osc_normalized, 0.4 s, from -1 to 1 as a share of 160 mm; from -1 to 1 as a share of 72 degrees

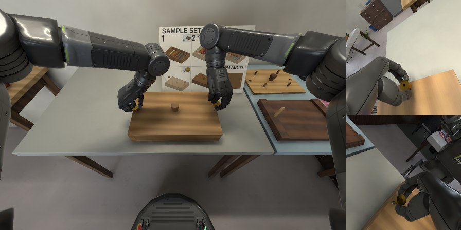R 495 -171 106, 0 0 -100, -97 -26 0, 20, tips 15 28 124, 24 63 125, 6 63 125, -11 42 56, -22 42 51. L 497 155 79, 0 0 -100, 26 -97 0, 21, tips 15 -28 124, 24 -62 125, 6 -64 125, -10 -43 56, -22 -42 51. Base. Head 0 43. Camera 160 -1 471, 60 0 -80, 0 -100 0

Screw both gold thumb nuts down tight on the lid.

[0.007, -0.003, -0.061, 0.001, 0.008, 0.000, 0.89, 0.000, 0.000, 0.000, 0.000, 0.000, 0.000, 0.000, 0.000, 0.000, 0.000, 0.000, 0.000, 0.000, 0.000, 0.000, 0.000, 0.000, 0.000, 0.000, 0.000, 0.000, 0.88, 0.000, 0.000, 0.000, 0.000, 0.000, 0.000, 0.000, 0.000, 0.000, 0.000, 0.000, 0.000, 0.000, 0.000, 0.000, 0.000, 0.000, 0.000, 0.000, 0.000]
